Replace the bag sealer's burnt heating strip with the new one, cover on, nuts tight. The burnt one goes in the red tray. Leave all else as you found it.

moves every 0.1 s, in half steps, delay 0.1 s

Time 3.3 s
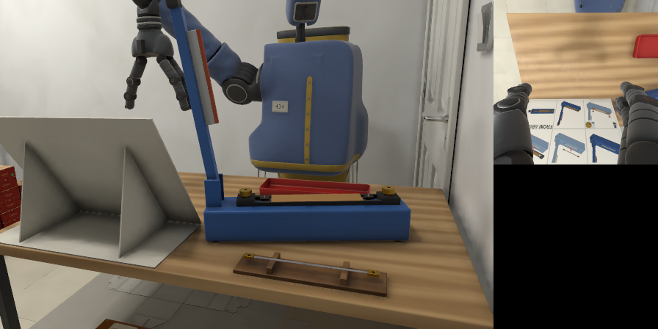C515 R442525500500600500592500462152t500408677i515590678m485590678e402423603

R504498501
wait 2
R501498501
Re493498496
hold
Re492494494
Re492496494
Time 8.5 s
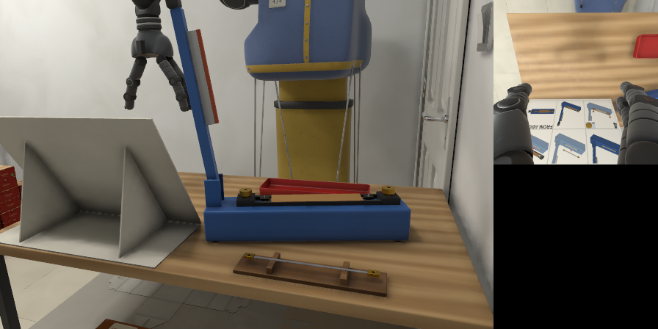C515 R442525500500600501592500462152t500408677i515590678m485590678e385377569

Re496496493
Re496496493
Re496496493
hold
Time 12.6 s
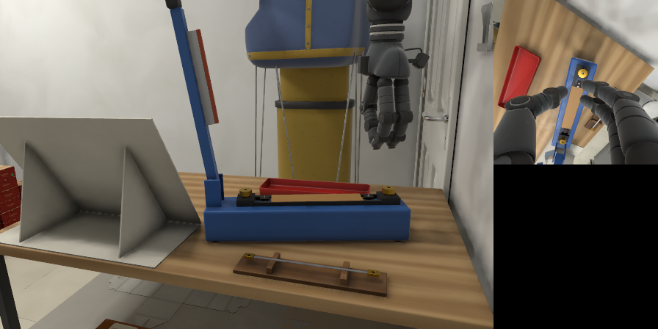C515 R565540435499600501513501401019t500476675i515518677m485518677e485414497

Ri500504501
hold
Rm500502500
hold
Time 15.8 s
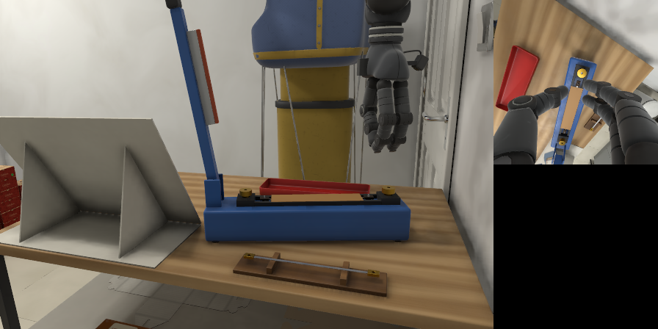C515 R564541435499600500512500401025t500476676i515523678m485523678e482413493

R449498497500506500500 B497504516
R448498498500506500500 B497504516
R445498498499506501500 B497504517
R443498497499506501500e459500507 B497504517
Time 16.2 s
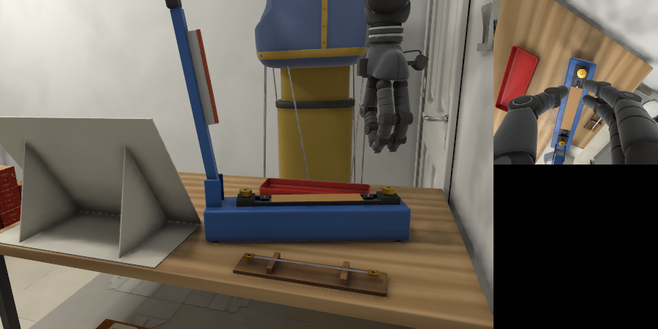C515 R564541435500600500512500401025t500476676i515523678m485523678e481412491

R442496495500508500500e462498507 B496505518
R442496498500508500500e455500508 B496505518
R441496500500508500500e455502508 B496505519
R438498497501508501500e455504508 B496505520
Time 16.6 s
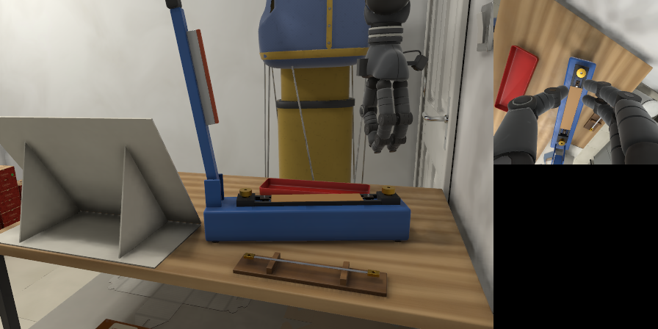C515 R564541435500600499512499401025t500476676i515523678m485523678e480411489

R438500497501508501500e458504508 B496505520
R435498497500508500500e450504510 B496505520
R432496497500508500500e446502511 B496505520
R431496498500508500500e449500511 B496505521
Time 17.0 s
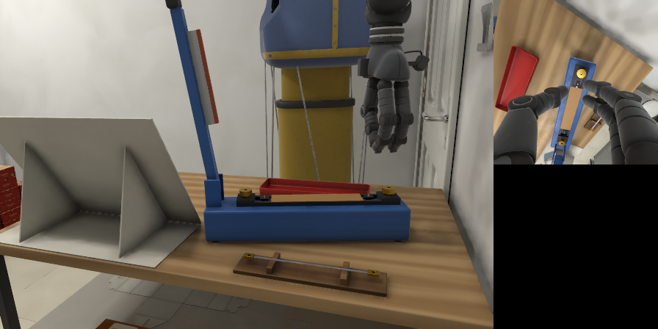C515 R564541435500600500512500401025t500476676i515523678m485523678e480411488

R431498498500508500500e452502511 B496505522
R429498497500508500500e448502512 B495506522
R429498497500510500500 B495506522
R428496498500510500500 B496506522
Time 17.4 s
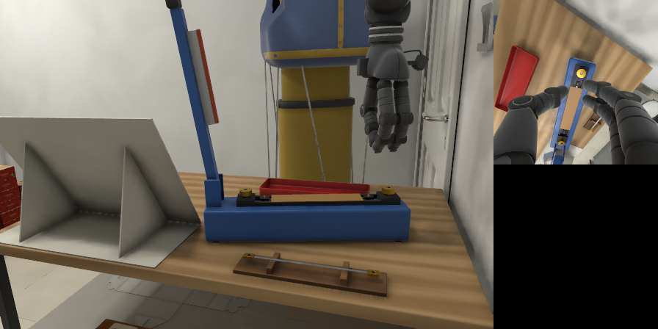C515 R564541434500600500513500401025t500476676i515523678m485523678e480410486

R426498497501508501500 B496506523
R422500495501510501500e449498514 B495506523
R424498497499510501500 B495505523
R425496498499510501500 B495506524
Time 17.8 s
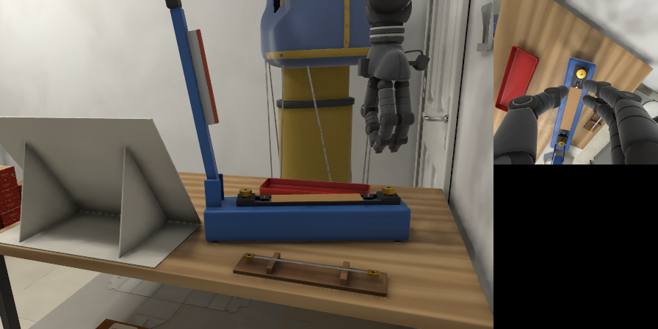C515 R564541434500600500512500401025t500476676i515523678m485523678e480409485

R422496498500510500500 B495506524
R421496497500510500500e439502518 B495506524
R418496497500510500500e442500518 B495506525
R421498497501510501500e445498518 B495506525
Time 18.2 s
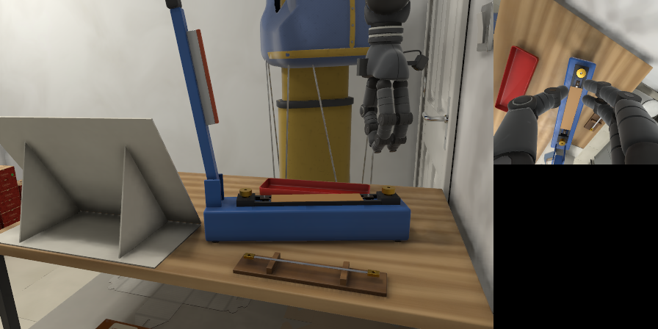C515 R564541435500600500512500401025t500476676i515523678m485523678e479409485

R421498497501510501500 B495506525
R418496497500510500500 B495506525
R417496498499510501500 B495507525
R417498498499510501500e442498521 B495507525
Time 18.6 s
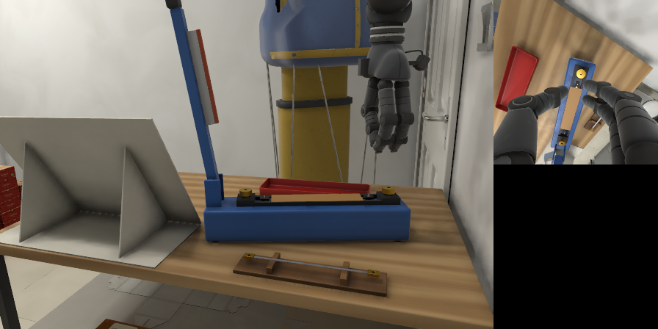C515 R565541434500600500512500401025t500476676i515523678m485523678e479408484

R418498497500510500500 B495506525
R418496497500510500500 B495506526
R417496498501510501500 B495507526
R417496498501510501500e443500522 B495507525
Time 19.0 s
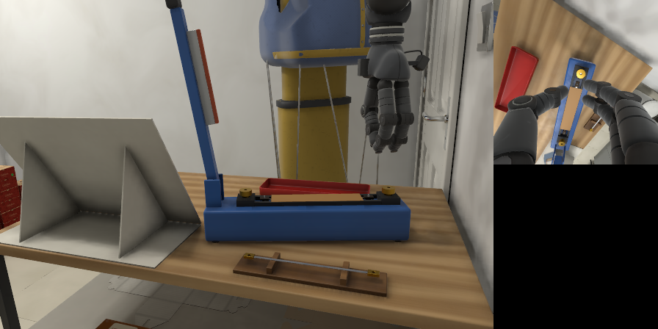C515 R565541434500600499512499401025t500476676i515523678m485523678e480408484

R418498497500510500500e442498524 B494506525
R417496495499510501500 B494506526
R414498498499510501500 B495506526
R417498498500510500500 B495506525
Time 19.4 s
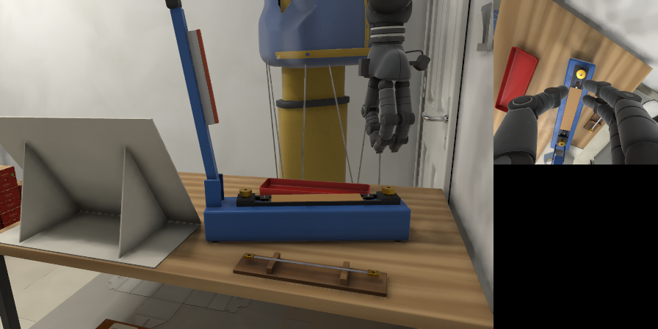C515 R565541434500600500512500401025t500476676i515523678m485523678e481408485

R418498497500510500500e445504524 B495507525
R418496497501510501500e443500525 B495507525
R419494498500510500500e442502526 B495506525
R417496498499510501500 B495506525
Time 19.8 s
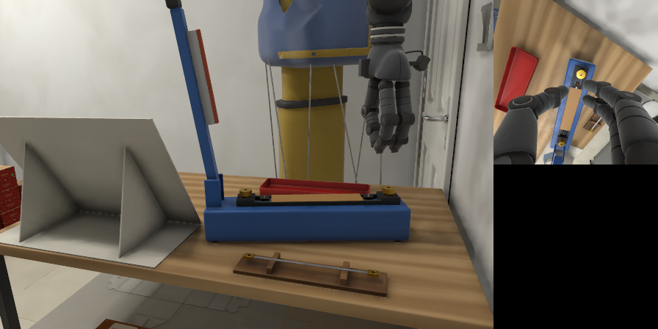C515 R565541434500600500512500401025t500476676i515523678m485523678e481408486

R418496497499510501500 B495506525
R419498498501510501500 B495506524
R419498498501510501500e450506524 B495506524
R421496497500510500500e449506525 B495506524
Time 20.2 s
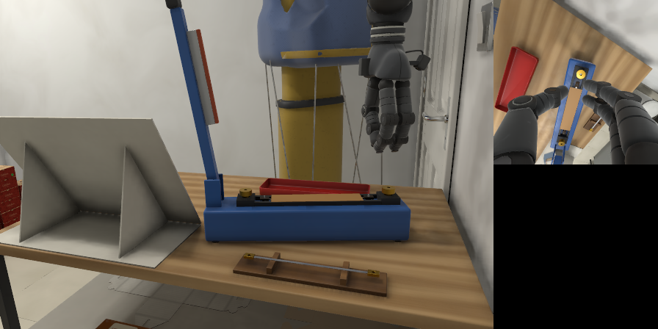C515 R565541434500600500512500401025t500476676i515523678m485523678e481409487

R424494497499510501500e443506528 B495506524
R422498498499510501500e447508527 B495506524
R422498498500508500500e452508525 B495506524
R422496498500508500500 B496506523
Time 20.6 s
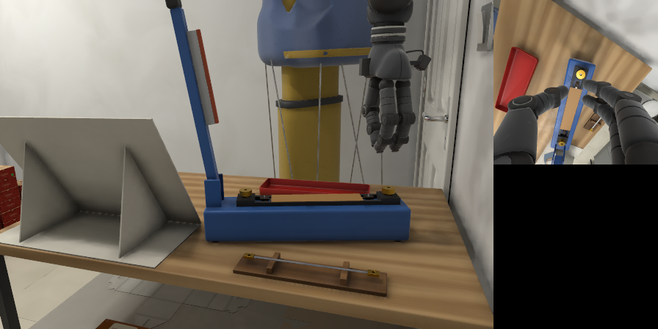C515 R565541434500600500512500401025t500476676i515523678m485523678e482410489

R425496498500510500500 B496506523
R425498498500510500500 B495506523
R428496498499508501500 B495506522
R429494500499508501500e459504524 B496505521
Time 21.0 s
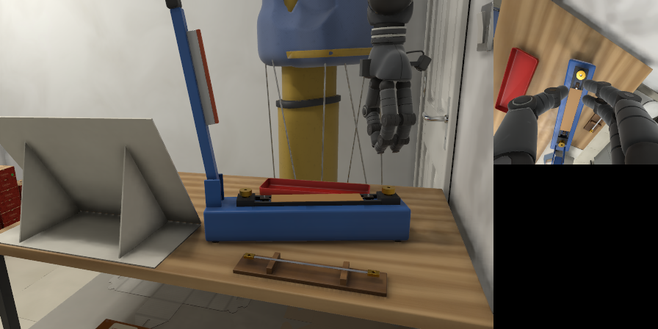C515 R566541434500600500512500401025t500476676i515523678m485523678e483412491

R431496498501508501500 B496505521
R431498498501508501500 B496505521
R434498498499508501500 B496505521
R434496498499508501500 B496505520
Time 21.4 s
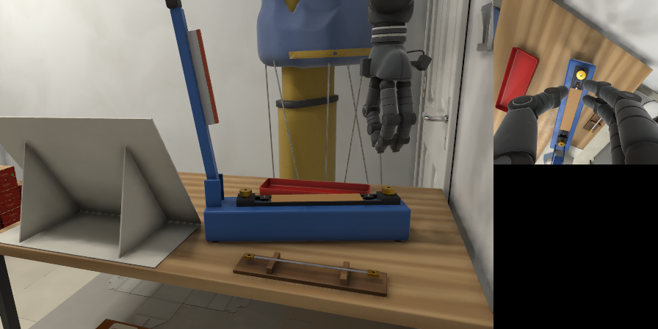C515 R566541434500600500513500401025t500476676i515523678m485523678e484413493

R434496498500508500500 B496505520
R436496498500508500500 B496505519
R439496498499508501500e469508520 B496505518
R441496500499508501500e469508520 B496505518
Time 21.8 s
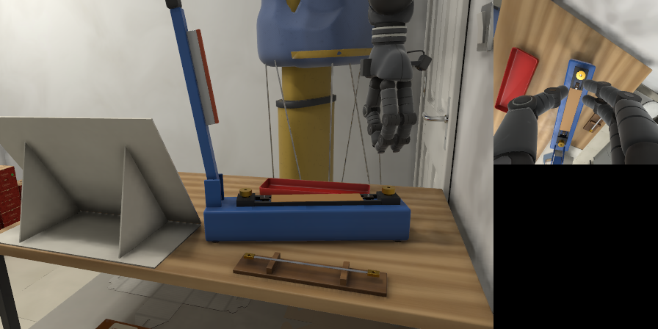C515 R566541434500600500513500401025t500476676i515523678m485523678e484417495

R443496500500508500500e467510521 B496504518
R443498500500506500500 B497504517
R445498498500506500500 B497504517
R446498500501506501500 B497504516
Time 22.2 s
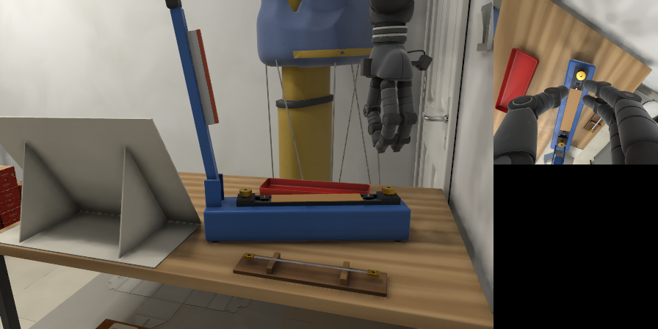C515 R566541434500600500513500401025t500476676i515523678m485523678e485419498

R448496501500506503500 B497504515
R452496500499506501500 B497504515
R453496501500506500500 B497504514
R455496500500506500500 B497504513
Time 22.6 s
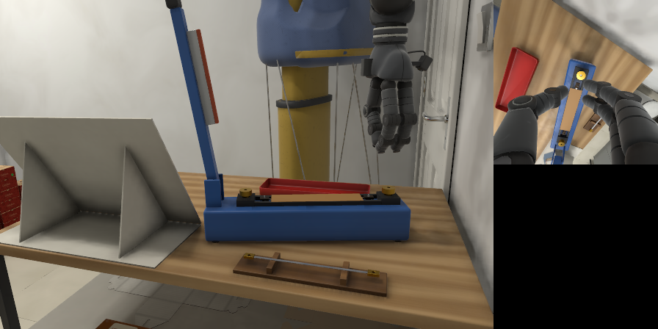C515 R566541434499600500513500401025t500476676i515523678m485523678e486422500

R458496500500506500500 B497503513
R460496500500504500500 B497503513
R460498500499504501500 B498503512
R462498501499504501500 B498503511
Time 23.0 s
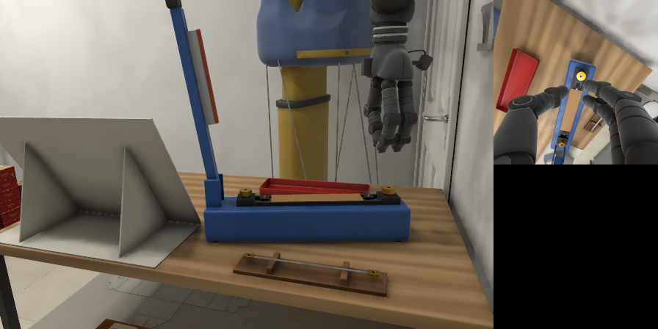C515 R566541434500600500513500401025t500476676i515523678m485523678e487425502

R467496501500504500500 B498503510
R469496503500504500500 B498502510
R470496501500504500500 B498502509
R470498501500504500500 B498502508
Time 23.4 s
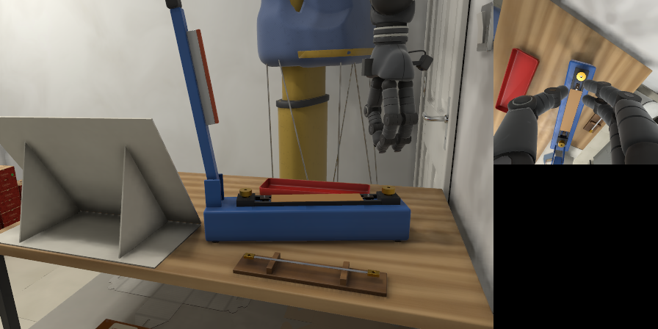C515 R567541435500600500513500401025t500476676i515523678m485523678e487427503

R476496501 B499502507
R479496501499502501500 B499502507
R479496501499504501500 B499502507
R480496503 B499501506
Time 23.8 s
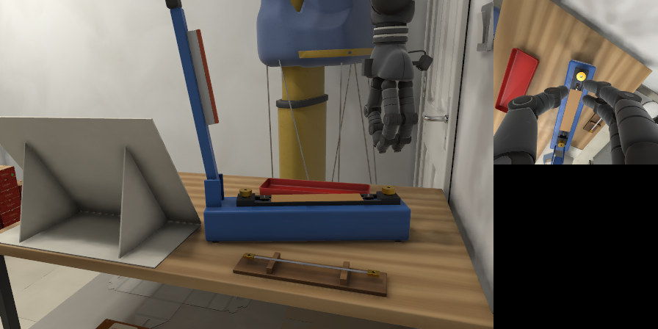C515 R567541435500600500513500401025t500476676i515523678m485523678e488428504

R484496501500502500500 B499501505
R484498501 B499501504
R489496503 B499501503
R493496504 B499501502
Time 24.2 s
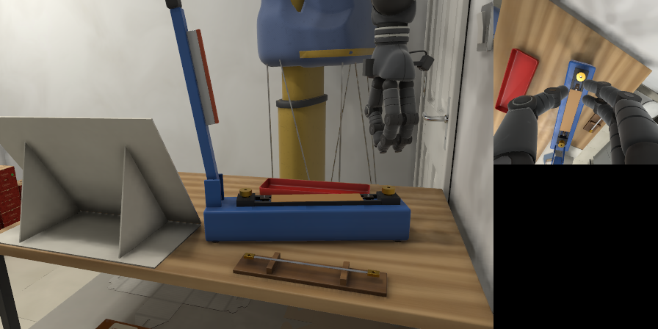C515 R567541434499600500513500401025t500476676i515523678m485523678e488429505

R494496503500502500500 B500500502
R494496503
hold
hold
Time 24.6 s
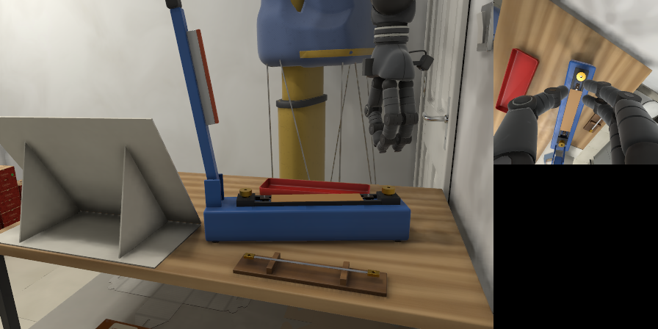C515 R567541434499600500513500401025t500476676i515523678m485523678e489430505

hold
hold
hold
hold
R499496501
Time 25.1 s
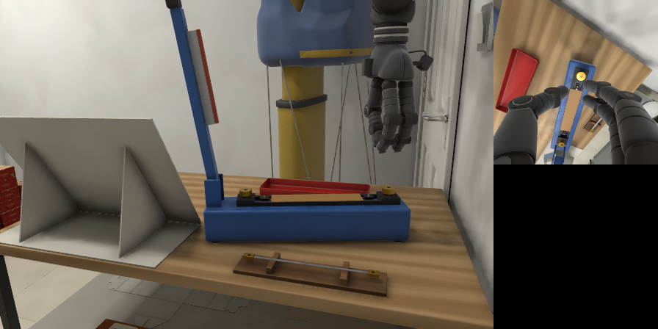C515 R567541434499600500513500401025t500476676i515523678m485523678e489430505

hold
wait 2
R497496503
hold
R499496501
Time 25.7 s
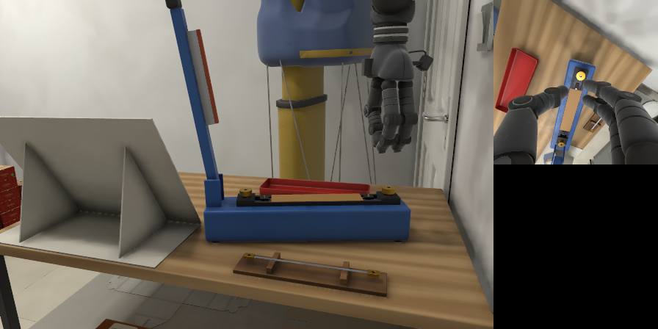C515 R566541434499600500513500401025t500476676i515523678m485523678e489430505

R499496501e507492493
R499496501e507490493
R499496501e504490493
R499496501499502501500e506492494
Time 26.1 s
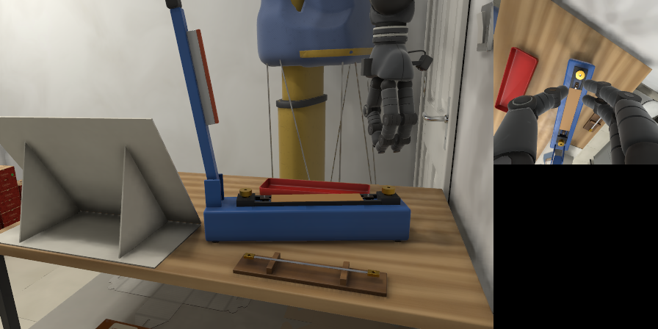C515 R566541434499600500513500401025t500476676i515523678m485523678e489429505

R499498501
R500496500
R499496501
R499496501
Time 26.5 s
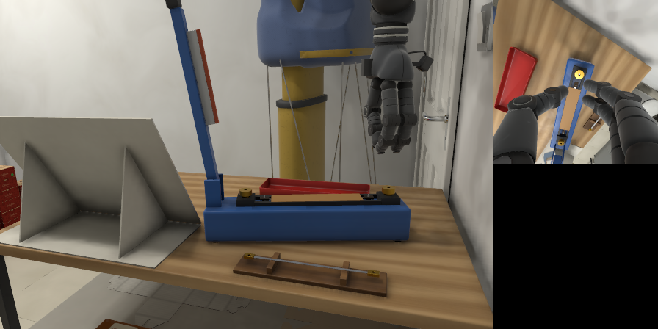C515 R566541433499600499512500401025t500476676i515523678m485523678e489428505

R499496501e506494494
R499498501e506492494
R499498501e506492494
R500498500e506494494
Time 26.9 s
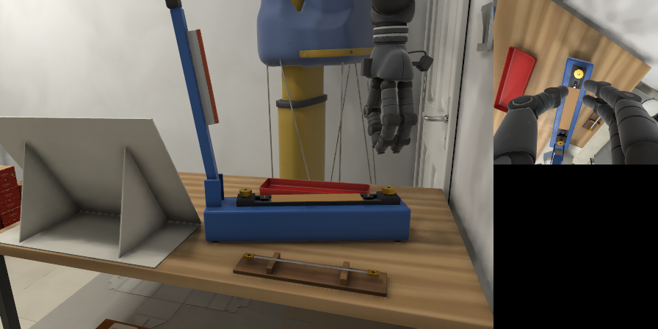C515 R565541433499600499512500401025t500476676i515523678m485523678e489427504

Re507496493
R501498501
R501498499
hold
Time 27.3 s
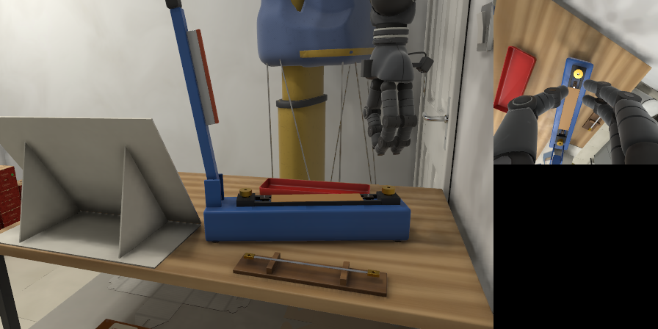C515 R566541432499600499512500401025t500476676i515523678m485523678e490426504

R501498501499502499500
R501500501
hold
R501500501
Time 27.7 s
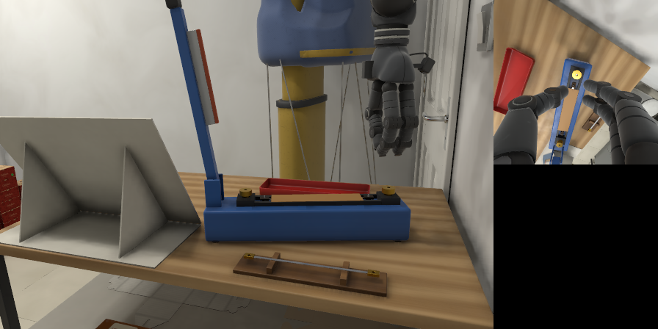C515 R566542431499600499511499401025t500476676i515523678m485523678e490426504

R503500503
R503500503
R503500503
R501500501
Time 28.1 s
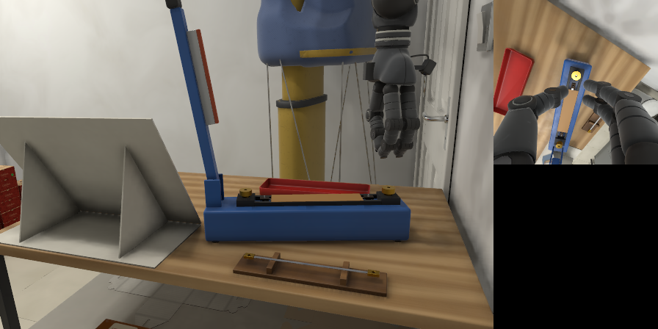C515 R566543431499600499511499401025t500476676i515523678m485523678e491426503

R500500503
R501500504
R503500503
R503502503
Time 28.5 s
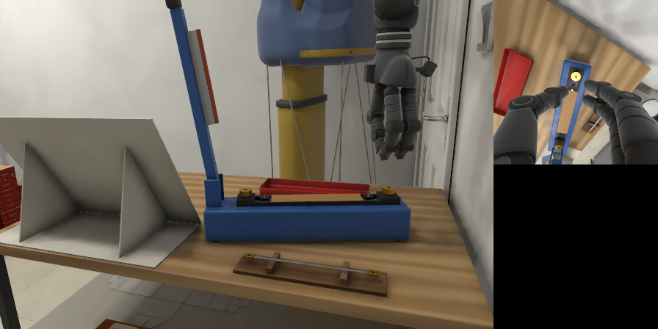C515 R567543431499600499511499401025t500476676i515523678m485523678e491426503

R503502503e510498493
R503500503e510498493
R501500504501500499500
R501500504e509502494
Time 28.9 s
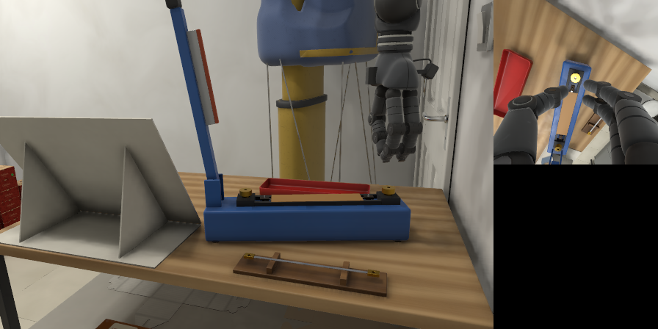C515 R568544431499600499511499401025t500476676i515523678m485523678e492426503

R501500504e509502494
R501500504
R501500504
Re511500494
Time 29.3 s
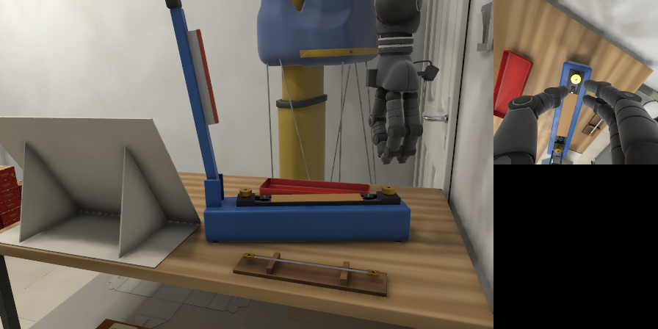C515 R568545431500600500511500401025t500476676i515523678m485523678e493426502

R503498503e509500494
R501500504e509500494
Re507502493
R500498503e506502494
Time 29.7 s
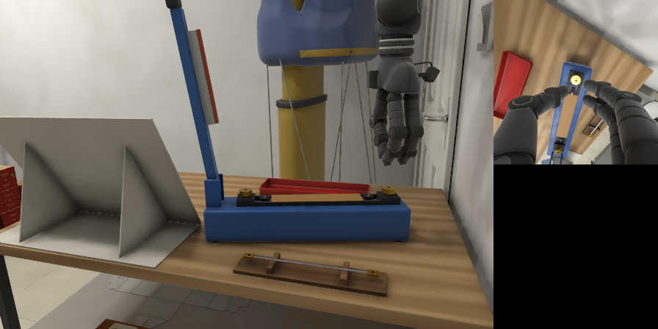C515 R568546431500600500511500401025t500476676i515523678m485523678e493426502

Re506502494
Re511498494
Re511498494
R501498504e509498494
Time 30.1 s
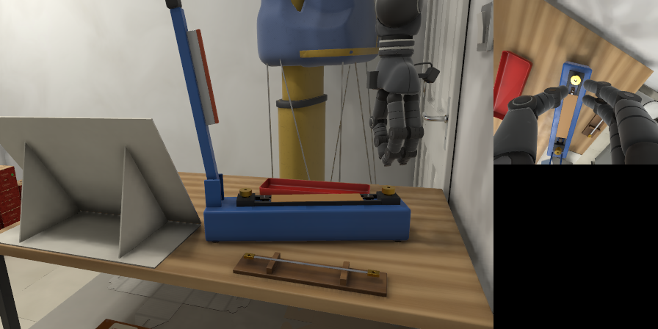C515 R568546431500600500511500401025t500476676i515523678m485523678e493426502

Re506500494
Re506502494
Re506502494
hold
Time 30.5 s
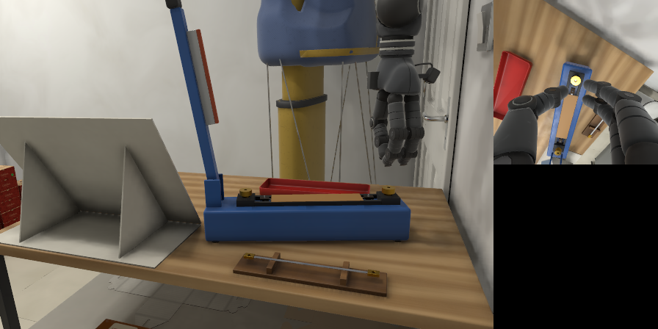C515 R569546431500600500511500401025t500476676i515523678m485523678e493425502

hold
R499508504
R500518506500498500500
R500522506
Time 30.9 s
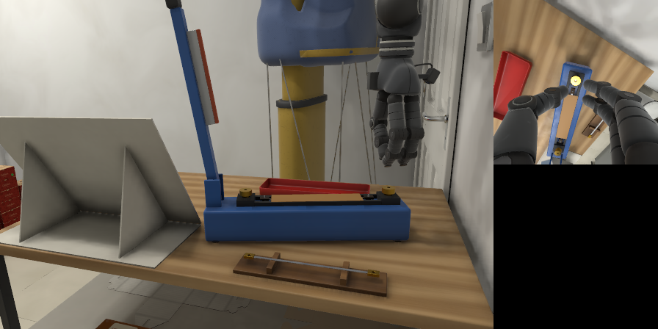C515 R568547431500600500511500401025t500476676i515523678m485523678e493425502

R501520504
R500512503
hold
hold
